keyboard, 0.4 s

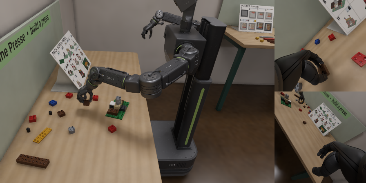R 123 535 1610, 0 100 0, -92 0 -38, 34, tips 13 16 105, 20 62 105, 6 63 105, -8 34 55, -18 32 50. L -231 670 868, 12 99 0, 99 -12 0, 26, tips 12 -20 104, 21 -58 105, 5 -59 105, -8 -34 49, -18 -34 44. Base. Camera 737, 4 56 83, 100 -8 0

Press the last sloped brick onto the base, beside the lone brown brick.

L> d45 r15 w22 e27 j1 x15 ring 0 -1 -1
